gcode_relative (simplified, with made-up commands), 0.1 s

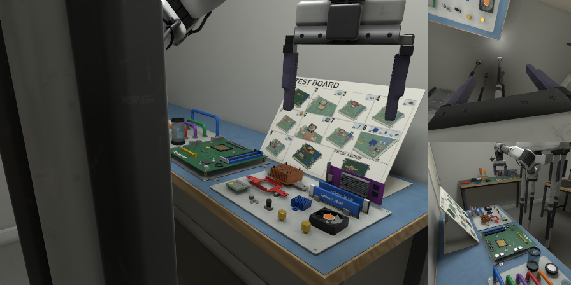R 428 -241 285, 0 0 -100, 0 -100 0, 110. Base. Camera 8 -282 353, 85 43 -29, 46 -89 1

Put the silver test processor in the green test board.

M100 (base) 1.7 7.6 -0.6
